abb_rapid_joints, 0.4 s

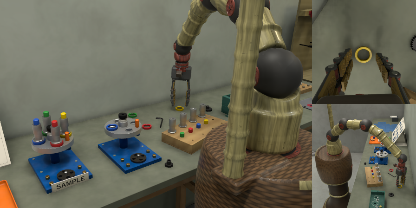R joints 21 49 24 58 0 48 24, 719 -266 43, 0 0 -100, -71 -70 0, 53. Torso joints 268. Base. Camera -416 675 618, 76 -53 -37, -57 -82 1
MoveAbsJ [21.2,49.1,24.5,57.9,0.3,48.2,23.9], vmax, fine, tool0;
g_MoveTo 52.7;
Set_torso [267.7];
Set_base [0.0,0.0,0.0];

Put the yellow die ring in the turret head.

MoveAbsJ [21.1,49.3,24.6,57.9,0.3,48.0,24.0], vmax, fine, tool0;
Set_base [-0.1,0.1,0.0];
